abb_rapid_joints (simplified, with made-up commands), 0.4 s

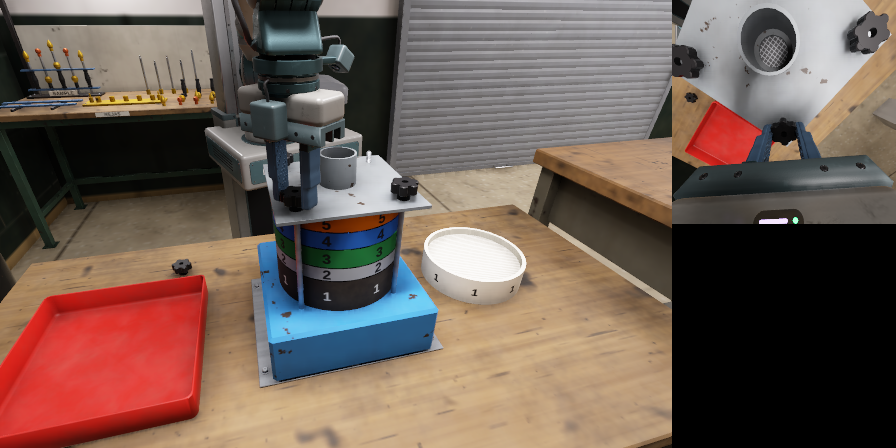R joints 35 35 19 86 -13 61 -126, 584 -207 275, -1 0 -100, 92 40 -1, 33. Torso joints 544. Base. Camera 942 -386 461, -72 48 -50, 55 83 1
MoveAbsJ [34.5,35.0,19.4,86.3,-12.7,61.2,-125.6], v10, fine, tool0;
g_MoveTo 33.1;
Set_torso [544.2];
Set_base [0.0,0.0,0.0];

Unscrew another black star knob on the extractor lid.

MoveAbsJ [34.5,34.9,19.4,86.7,-13.1,60.5,-126.1], v10, fine, tool0;
g_MoveTo 45.1;
Set_base [-0.1,0.0,0.0];
